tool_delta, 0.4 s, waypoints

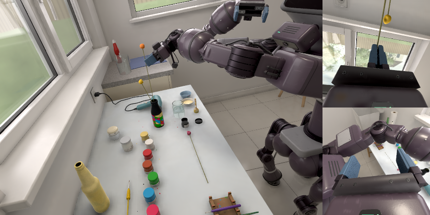R 331 139 812, -33 28 -90, -94 -18 29, 94. L -110 268 870, -90 42 -8, 9 1 -100, 2. Camera 648, -9 52 85, 99 17 0

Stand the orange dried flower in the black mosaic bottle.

R500500500 L578495548498508504498
